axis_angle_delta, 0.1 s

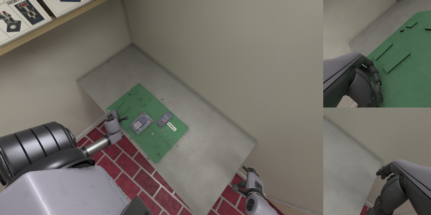R 428 -319 131, 0 0 -100, 100 0 0, 96, tips 15 -12 123, 26 105 124, 5 106 125, -16 106 122, -40 102 103. L 179 456 8, 5 -1 -100, -20 -98 0, 0, tips 16 -36 108, 21 -54 109, 5 -43 72, -11 -40 63, -27 -38 58. Base. Head 45 68. Camera 201 40 889, 27 27 -92, 70 -71 0

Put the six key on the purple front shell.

right position: 0.0 0.0 0.0; thumb: 0.0 0.0 0.0; index: 0.0 0.0 0.0; middle: 0.0 0.0 0.0; ring: 0.0 0.0 0.0
left position: 0.1 -0.2 1.5; rotation: 0.02 -0.02 -1.00 0.8; thumb: 0.1 -0.5 -0.1; index: 0.0 0.5 -0.1; middle: 0.0 0.0 -0.3; ring: 0.0 0.0 -0.3; little: 0.0 0.0 -0.2
base: 0.0 0.0 0.0
